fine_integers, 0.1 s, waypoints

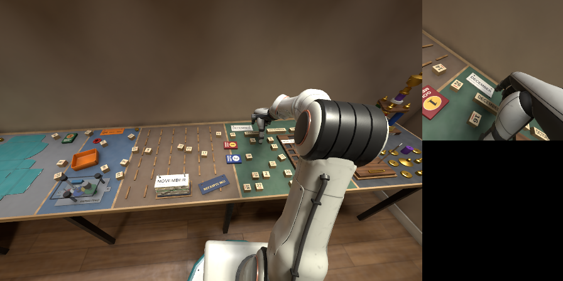R 732 -84 834, 4 1 -100, 99 10 4, 99, tips 22 -15 175, 22 149 176, 8 62 105, -14 56 92, -30 55 84. Base. Camera 24 159 1433, 72 2 -69, 3 -100 0
73217,-8426,83378,20913,23092,497,9937,2168,-1525,17510,2164,14916,17598,841,6167,10514,-1394,5576,9167,-3042,5503,8414,0,0,0

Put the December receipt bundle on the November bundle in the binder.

73261,-8423,84375,20878,23295,455,8450,2172,-313,17669,2166,13737,17790,860,6098,10467,-1397,5637,9300,-2950,5510,8447,-4,63,0
